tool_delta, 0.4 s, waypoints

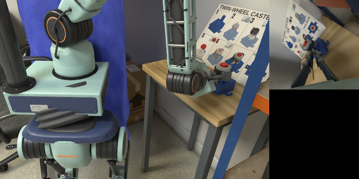R 295 354 665, 59 35 73, 34 71 -62, 9. Base. Camera 1250, 1 52 85, 100 -2 0

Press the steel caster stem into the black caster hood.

R504500508499499500491 B500500500
